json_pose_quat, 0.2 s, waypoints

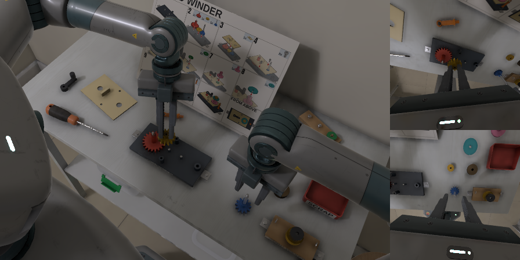R 413 -162 102, 0 0 -100, -9 -100 0, 44. L 441 95 92, -31 -15 -94, 46 -89 -1, 15. Base. Camera 79 -204 850, 46 27 -85, 54 -84 3
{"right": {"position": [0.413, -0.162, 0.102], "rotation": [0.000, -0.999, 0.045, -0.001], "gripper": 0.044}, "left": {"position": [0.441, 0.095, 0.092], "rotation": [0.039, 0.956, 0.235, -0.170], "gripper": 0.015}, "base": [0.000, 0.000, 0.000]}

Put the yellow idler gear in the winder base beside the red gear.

{"left": {"position": [0.434, 0.081, 0.066], "rotation": [0.038, 0.964, 0.200, -0.169], "gripper": 0.000}}
